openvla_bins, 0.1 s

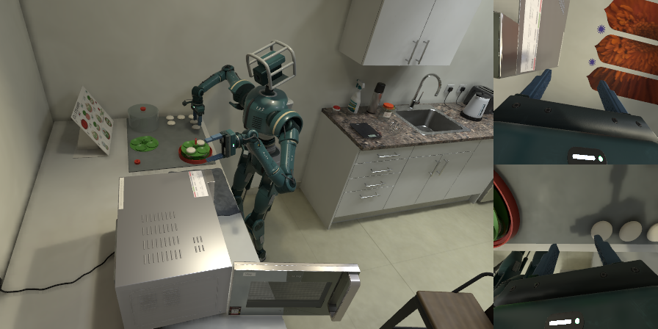R -330 -290 2119, -10 80 59, -51 -55 66, 68. L -159 -60 1323, -84 32 -45, 3 -79 -62, 88. Base. Camera 2056, 11 -80 -59

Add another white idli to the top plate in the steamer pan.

125 124 142 126 136 134 157 128 128 128 128 128 128 204 128 128 128
